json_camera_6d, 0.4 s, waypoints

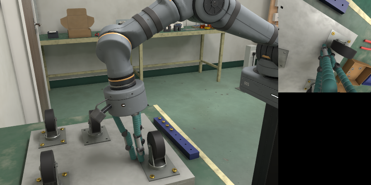R -2 166 654, 18 92 34, 98 -15 -12, 14. Base. Camera 1215, -2 -93 -36
{"arm": {"position": [-0.002, 0.166, 0.654], "rotation": [0.058, -0.354, 0.934, 0.982, -0.150, -0.118], "gripper": 0.014}, "base": [0.000, 0.000, 0.000]}

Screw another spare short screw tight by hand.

{"arm": {"position": [-0.002, 0.165, 0.658], "rotation": [0.466, -0.330, 0.821, 0.869, -0.001, -0.494], "gripper": 0.024}, "base": [0.000, 0.000, 0.000]}
